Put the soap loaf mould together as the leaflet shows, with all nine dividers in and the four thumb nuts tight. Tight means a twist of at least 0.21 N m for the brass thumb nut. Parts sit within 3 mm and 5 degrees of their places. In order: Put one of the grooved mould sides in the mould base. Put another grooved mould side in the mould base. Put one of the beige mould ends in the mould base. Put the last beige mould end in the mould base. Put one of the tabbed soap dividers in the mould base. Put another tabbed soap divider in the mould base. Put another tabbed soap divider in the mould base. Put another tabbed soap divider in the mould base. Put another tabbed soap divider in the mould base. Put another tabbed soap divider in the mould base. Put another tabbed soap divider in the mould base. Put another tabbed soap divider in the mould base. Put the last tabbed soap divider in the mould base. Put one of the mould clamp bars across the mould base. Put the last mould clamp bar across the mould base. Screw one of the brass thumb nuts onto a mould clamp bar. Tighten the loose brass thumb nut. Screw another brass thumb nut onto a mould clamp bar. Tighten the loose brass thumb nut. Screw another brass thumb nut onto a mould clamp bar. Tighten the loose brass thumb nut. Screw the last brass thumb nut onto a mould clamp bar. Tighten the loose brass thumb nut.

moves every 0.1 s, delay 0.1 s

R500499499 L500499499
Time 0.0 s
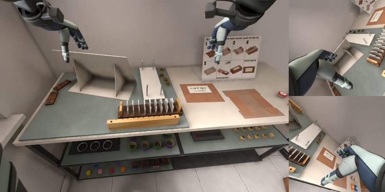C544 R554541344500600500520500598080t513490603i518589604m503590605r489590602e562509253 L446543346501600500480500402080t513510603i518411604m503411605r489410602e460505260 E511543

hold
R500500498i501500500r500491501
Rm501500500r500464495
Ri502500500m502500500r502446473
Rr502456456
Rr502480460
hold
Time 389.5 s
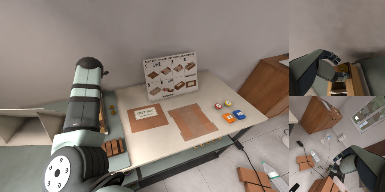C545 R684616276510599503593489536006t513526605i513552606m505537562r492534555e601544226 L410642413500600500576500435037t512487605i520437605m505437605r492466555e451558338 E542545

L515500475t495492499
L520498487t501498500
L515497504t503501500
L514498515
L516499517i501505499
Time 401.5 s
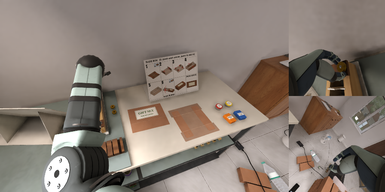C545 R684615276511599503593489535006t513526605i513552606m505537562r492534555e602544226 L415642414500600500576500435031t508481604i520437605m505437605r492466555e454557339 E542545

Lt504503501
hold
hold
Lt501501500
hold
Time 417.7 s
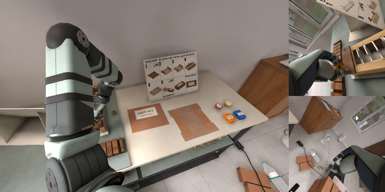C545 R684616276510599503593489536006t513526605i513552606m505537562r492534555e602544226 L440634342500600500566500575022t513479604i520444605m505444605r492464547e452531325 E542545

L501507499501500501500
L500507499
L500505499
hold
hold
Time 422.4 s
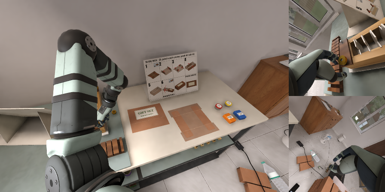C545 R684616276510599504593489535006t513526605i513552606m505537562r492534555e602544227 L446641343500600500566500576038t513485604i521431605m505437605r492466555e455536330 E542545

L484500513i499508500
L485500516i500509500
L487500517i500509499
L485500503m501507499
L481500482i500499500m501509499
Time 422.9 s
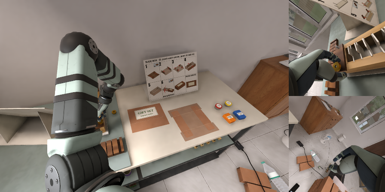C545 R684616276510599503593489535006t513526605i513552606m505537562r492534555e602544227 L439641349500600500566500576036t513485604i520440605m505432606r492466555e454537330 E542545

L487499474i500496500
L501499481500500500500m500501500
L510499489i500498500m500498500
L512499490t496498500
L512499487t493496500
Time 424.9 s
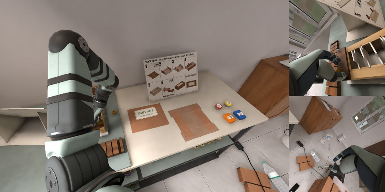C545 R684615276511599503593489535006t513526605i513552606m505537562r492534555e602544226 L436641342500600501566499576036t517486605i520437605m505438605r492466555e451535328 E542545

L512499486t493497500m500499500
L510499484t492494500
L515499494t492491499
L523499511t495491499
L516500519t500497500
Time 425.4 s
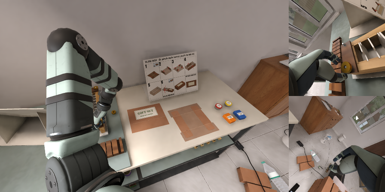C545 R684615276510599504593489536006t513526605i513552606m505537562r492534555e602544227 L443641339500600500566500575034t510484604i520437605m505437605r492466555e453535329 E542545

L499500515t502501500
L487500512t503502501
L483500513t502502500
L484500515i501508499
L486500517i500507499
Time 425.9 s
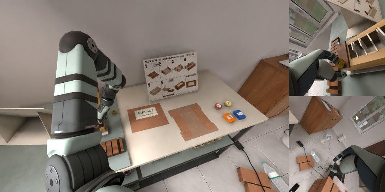C545 R684615276511599504593489535006t513526605i513552606m505537562r492534555e602544227 L441641347500600500565500576038t512484604i520436605m505432606r492466555e455537331 E542545

L485500503i500503500m501506499
L482500482i500499500m501507498
L488499474m500504499
L501499482m500501500
L510499489m500499500
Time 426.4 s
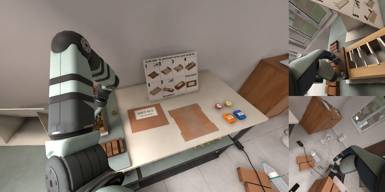C545 R684615276510599503593489536006t513526605i513552606m505537562r492534555e602544226 L435641342500600500566499575035t514486605i520437605m506438605r492466555e450535328 E542545

L513499489
L512499487t493496499m500499500
L509499484t492493499
L505499495t492491499
L500500512t495490499
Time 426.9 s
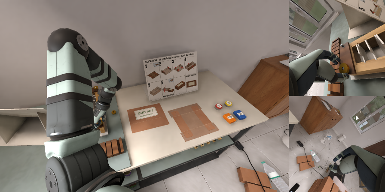C545 R684616276510599503593489536006t513526605i513552606m505537562r492534555e601544226 L440641338500600500566500575037t510487604i520437605m506437605r492466555e450534327 E542545

L498500518
L499500511t502495500
hold
Lt503502501
Lt503504501
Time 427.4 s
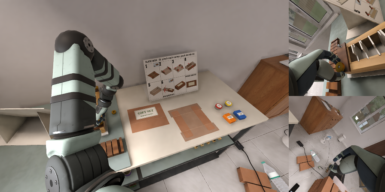C545 R684616276510599503593489536006t513526605i513552606m505537562r492534555e601544226 L440642343500600500566500575030t509480604i520437605m506437605r492466555e453536329 E542545

Lt503504500
Lt502503500
Lt501501500
hold
hold
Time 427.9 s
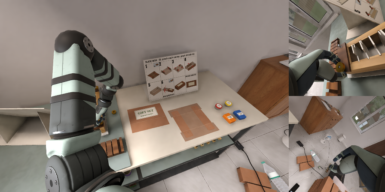C545 R684616276510599503593489536006t513526605i513552606m505537562r492534555e602544226 L440641343500600500566500575034t513484604i520437605m506437605r492466555e453536329 E542545

L514499497
L525499497
L514499501
L496499506500500500500i499505500
L486500511i499507500
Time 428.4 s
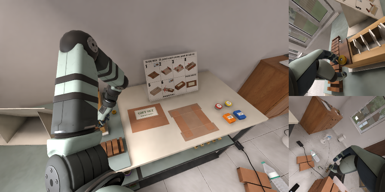C545 R684616276510599504593489535006t513526605i513552606m505537562r492534555e601544227 L445641343500600500566500576037t513484604i519431605m506437605r492466555e455536330 E542545

L483500514i500508500
L485500516i500510499
L486500515i500509499
L484500498i500502500m500507499
L483500478i500498500m500508499
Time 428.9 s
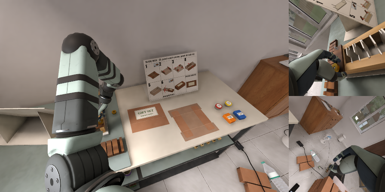C545 R684616276510599503593489536006t513526605i513552606m505537562r492534555e602544226 L437641348500600500566500575033t513484604i520441605m505436605r492466555e454537330 E542545

L492499475i500496500m500502500
L504499484
L511499490m500498500
L513500489t495498499
L512500486t492496499m500499500
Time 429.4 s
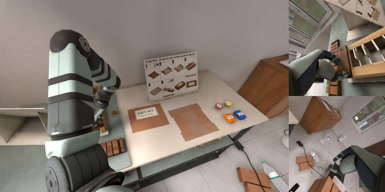C545 R684616276511599503593489535006t513526605i513552606m505537562r492534555e602544226 L438642340500600501566500576039t519489605i520437605m505437605r492466555e451535327 E542545

L511499486t491494499
L517499499t492491499
L522499515
L512500519t501499500
L495500513t503502501
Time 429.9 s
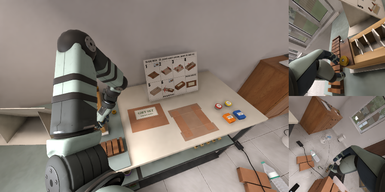C545 R684616276510599503593489535006t513526605i513552606m505537562r492534555e601544226 L445642343500600499565501576035t510483604i519433605m505437605r492466555e455536330 E542545

L485500512i501503500
L482500514i501506500
L484500516t501500500i501509500
L486500515i501507500m501504500
L484500497i500502500m501507499
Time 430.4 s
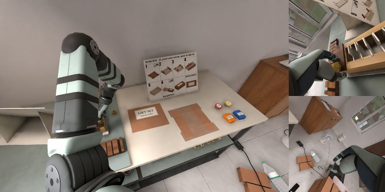C545 R684615276511599504593489535006t513526605i513552606m505537562r492534555e602544227 L439642349500600500565500576036t512484605i520439605m505432606r492466555e456538331 E542545

L483500477i500499500m500508499
L492499474i500498500m500502500
L504499484i500498500
L511499490m500498500
L513499489
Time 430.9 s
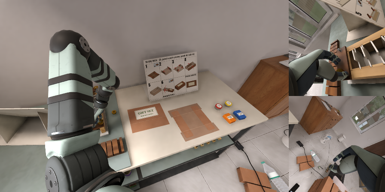C545 R684615276511599503593489535006t513526605i513552606m505537562r492534555e602544226 L437642341500600501565500576037t519487605i520437605m506438605r492466555e451535328 E542545

L512499486t492496500
L511499486t491493499
L517499499t492491499
L522499514t497493499
L512500518t502499500
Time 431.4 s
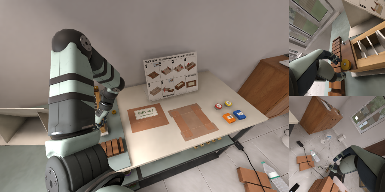C545 R684615276511599504593489535006t513526605i513552606m505537562r492534555e602544227 L445642341500600500566500575033t509483604i520437605m506437605r492466555e455535330 E542545

L495501514t503502500
L485500512
L482500514i501506499
L484500516i501509499
L486500515i500507499m500504499
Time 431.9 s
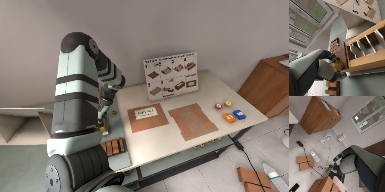C545 R684615276511599504593489535006t513526605i513552606m505537562r492534555e602544227 L440642347500600500565501576037t512484604i520437605m505431606r492466555e456538331 E542545

L484500497i500501500m500507499
L483500477m500507499
L492499475i500498501m500502500
L504499484
L511499489m500499500
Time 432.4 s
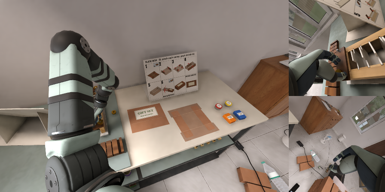C545 R684615276511599503593489536006t513526605i513552606m505537562r492534555e602544226 L436642342500600501566500576036t517486604i520437606m505438605r492466555e451536329 E542545

L513499489
L512499486t493496500
L509499486t492493500
L503499500t492491500
L499500516t496491499
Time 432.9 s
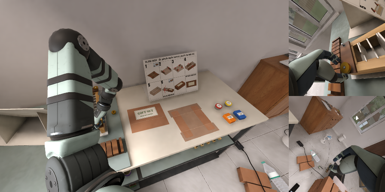C545 R684616276510599504593489536006t513526605i513552606m505537562r492534555e601544226 L440642339500600500566500575036t510486605i520437606m505437605r492466555e451535328 E542545

L499500517t499494499
Lt502496500
Lt503502500
Lt504504501
L499499498
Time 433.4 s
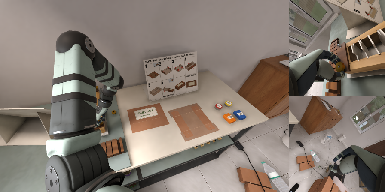C545 R684616276510599503593489536006t513526605i513552606m505537562r492534555e602544226 L440642343500600500566500575032t511482604i520437606m505437605r492466555e453536329 E542545

hold
hold
hold
hold
L514499498
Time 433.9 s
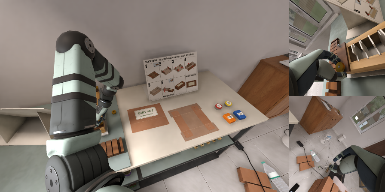C545 R684616276510599503593489536006t513526605i513552606m505537562r492534555e602544226 L440642343500600500566500575034t513484605i520437606m505437605r492466555e453536329 E542545

L525498497
L513499500
L496499506
L486500511i499507499
L484500514i500508499
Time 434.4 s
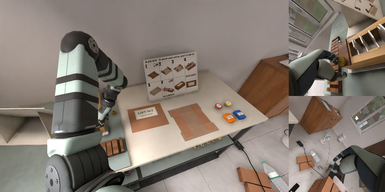C545 R684616276510599504593489535006t513526605i513552606m505537562r492534555e601544227 L443642345500600500565501576038t513484605i519431606m505437605r492466555e455537331 E542545

L485500516i500510498
L486500515i500508499
L484500497i500502500m501507499
L483500478i500498501m501508499
L492499475i500497501m500502500
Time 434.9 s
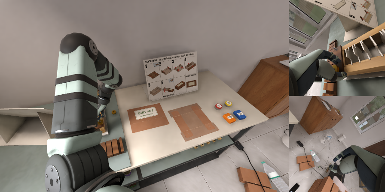C545 R684616276510599503593489536006t513526605i513552606m505537562r492534555e601544226 L435642344500600500566500575033t513485605i519440605m505437605r492466555e451536329 E542545

L504499484
L511499490m500499500
L513499489t495498499m500499500
L512499486t492496499
L510499486t491493499
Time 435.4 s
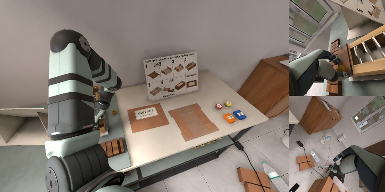C545 R684616276510599503593489536006t513526605i513552606m505537562r492534555e601544226 L440642338500600500566500575040t514490605i519438606m505437605r492466555e450535327 E542545

L517499499t493491499
L523499515
L512500519t501499500
L495500514t503502500
L485500512i501503499
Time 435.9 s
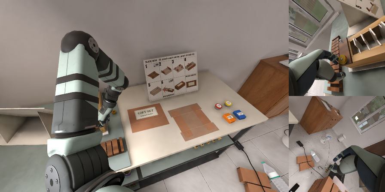C545 R684616276510599503593489535006t513526605i513552606m505537562r492534555e601544227 L445642343500600499565501576035t511483604i518432606m505437605r492466555e455536330 E542545

L482500514i501506499
L484500516i501509499
L486500515i501507499
L484501497i501501500m501507499
L483500478m500507499
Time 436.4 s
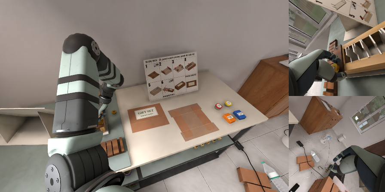C545 R684616276510599503593489536006t513526605i513552606m505537562r492534555e602544226 L437642348500600500566500575034t512484604i520439605m505436605r492466555e454538330 E542545

L492499475i500498501m500502500
L504499484
L511499489i499499500m500499500
L513499489m500499500e499500500
L512499486t492496500
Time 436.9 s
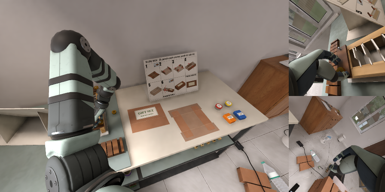C545 R684616276511599503593489536006t513526605i513552606m505537562r492534555e602544226 L438642340500600501566500576039t518490604i520437605m505437605r492466555e450535328 E542545

L511499486t491493500
L517499499t492491500
L522499515t497493500
L512500518t502499500
L495501513t503502500
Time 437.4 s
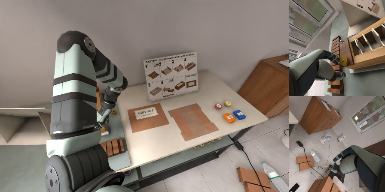C545 R684616276510599504593489535006t513526605i513552606m505537562r492534555e602544227 L446642342499600500566501576034t510482605i519434605m505437605r492466555e455537330 E542545

L485500512
L482500514i501506500
L485500516i501508500
L486500515i501507499
L484500497i501502500m501507499
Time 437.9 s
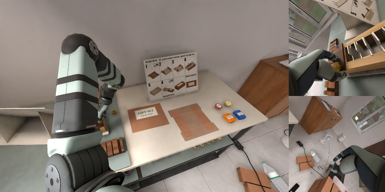C545 R684616276511599504593489535006t513526605i513552606m505537562r492534555e602544227 L439642349500600500565500576036t512484605i520438605m505432606r492466555e455539332 E542545

L482500477i500499500m500507499
L492499474m500502499
L505499484
L511499490i500499500m500499500
L513499489
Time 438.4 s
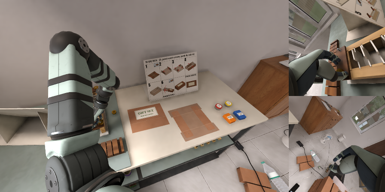C545 R684615276511599503593489535006t513526605i513552606m505537562r492534555e602544226 L437642341500600501565500576037t519488605i520437605m505438605r492466555e450536329 E542545

L512499486t492496500
L509499486t491493499
L504499500t491491499
L500499516t495491498
L499500516t499494499
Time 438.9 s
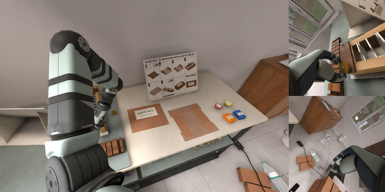C545 R684616276511599504593489535006t513526605i513552606m505537562r492534555e602544227 L440642341500600500566500576033t508483604i520437605m506437605r492466555e451536330 E542545

hold
L499500501t503501500
L499499499t504503501
Lt503504501
hold
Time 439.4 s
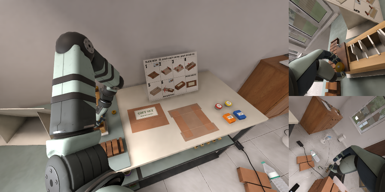C545 R684616276510599503593489536006t513526605i513552606m505537562r492534555e602544226 L440643343500600500566500575033t512483604i520437605m506437605r492466555e452537330 E542545

Lt501501500
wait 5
L499500499
hold
hold
hold
L514498497
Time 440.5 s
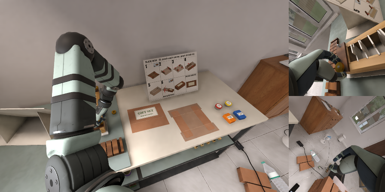C545 R684616276510599503593489536006t513526605i513552606m505537562r492534555e602544226 L440643343500600500566500575034t513484604i520437605m506437605r492466555e452537330 E542545

L525498496
L514498500
L496499506500500499500
L486500510i500507499
L483500514i500508499
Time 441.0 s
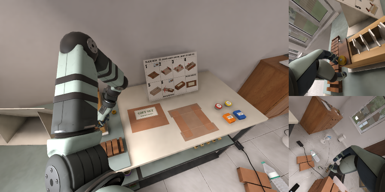C545 R684616276510599504593489535006t513526605i513552606m505537562r492534555e601544227 L443642344500600500565500576037t513484604i520431606m506437605r492466555e454537331 E542545

L485500516i500509499
L485500516i500508499
L483500498i500502500m501506499
L482500478i500498500m500507499
L492499475i500497501m500502500
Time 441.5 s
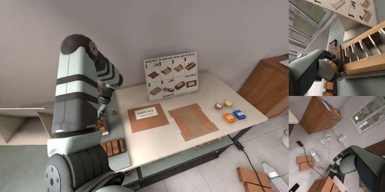C545 R684616276510599503593489536006t513526605i513552606m505537562r492534555e601544226 L436643346500600500565500576033t513484604i520440605m506437605r492466555e450537329 E542545

L504498484m500499500
L511499489m500499500
L513499489t495498500
L513499486
L513499485t490495500
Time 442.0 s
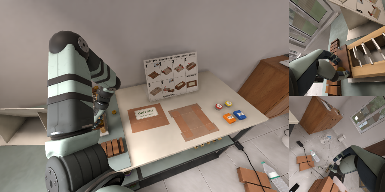C545 R684616276511599503593489536006t513526605i513552606m505537562r492534555e602544225 L438643339500600501565499576039t521489605i520437606m505437605r492466555e450535327 E542545

L520499497t487492499
L524498512t488489499
L512499517500501500500t497496499
L494500513t502500500
L484500512
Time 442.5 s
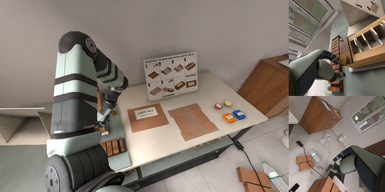C545 R684616276510599504593489535006t513526605i513552606m505537562r492534555e601544227 L445642343500600500566500575034t509482604i519434606m505437605r492466555e454537331 E542545

L483500514t503502500
L484500517i501507499
L486500515i501506499
L484500497i500502499m501506499
L482500477i500499500m500506499
